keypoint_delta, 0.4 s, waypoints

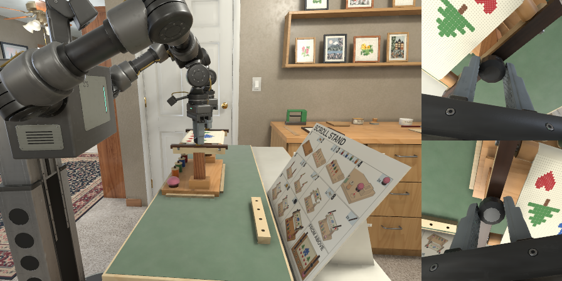R -43 188 764, 0 100 0, -38 0 92, 31. L -18 186 1034, 0 100 1, -49 -1 87, 30. Base. Camera 399, 0 24 97, 100 1 0

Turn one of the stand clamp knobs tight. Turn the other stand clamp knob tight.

R500500500506500486495500514 L499500501497501507507500489 B500500500
